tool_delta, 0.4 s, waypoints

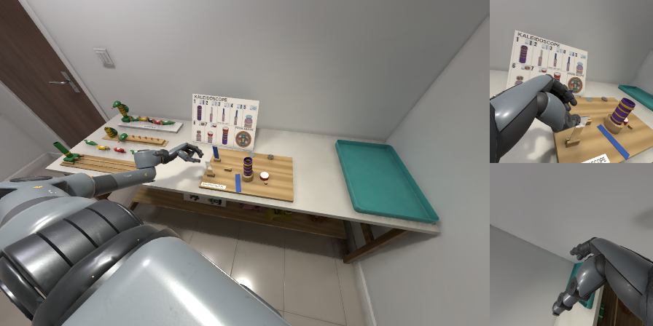R 570 383 -30, -23 -14 96, 96 14 25, 96, tips 17 -13 122, 29 106 124, 6 107 125, -18 107 121. L -223 559 555, 82 56 -5, -17 15 -97, 18, tips 17 -30 124, 25 -66 125, 6 -63 125, -13 -40 67. Base. Head 33 47. Camera 715, 0 73 68, 100 0 0

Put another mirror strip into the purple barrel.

R500500500 L498504537499500502491t500497500i500506499m500505500r500500501 B500500500
